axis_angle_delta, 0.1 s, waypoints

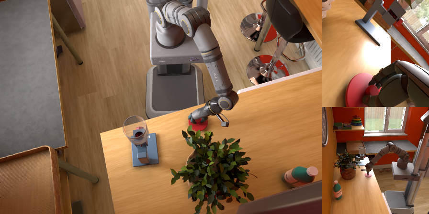R 487 114 26, 0 0 -100, 0 -100 0, 18, tips 13 21 104, 18 51 105, 4 53 105. Camera 894 36 1124, -40 -7 -91, 0 100 -8

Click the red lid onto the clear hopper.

position: -0.2 0.0 1.0; gripper: 0.3; thumb: 0.0 0.9 -0.2; index: -0.1 -0.6 -0.2; middle: 0.0 -0.3 -0.1
